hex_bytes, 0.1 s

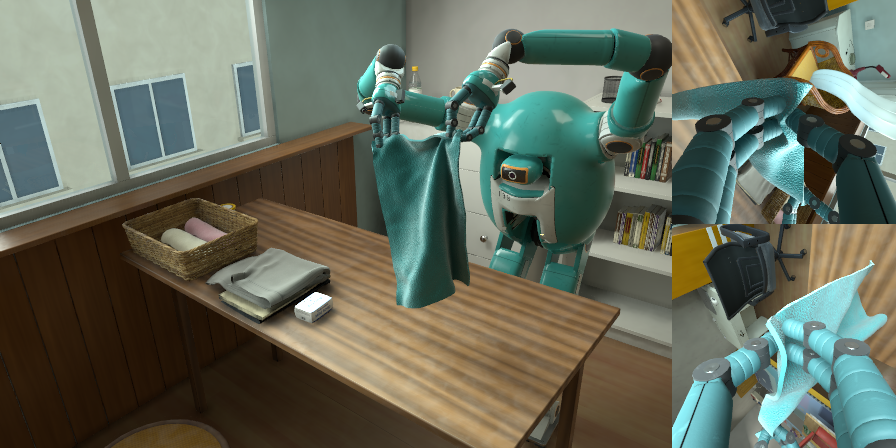R 86 339 1226, -16 71 -69, 51 66 55, 0, tips 0 -10 147, 12 7 148, -12 6 147. L 227 292 1099, -58 65 -49, -67 -72 -16, 0, tips 0 9 145, 12 -7 147, -12 -7 147. Base. Camera 1557, -2 40 92, 100 6 0

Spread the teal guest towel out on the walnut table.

8057D881D8628657FDFFF8008008008008008008008008008157F184C7D082D788FFF800800800800800800800800800800800800
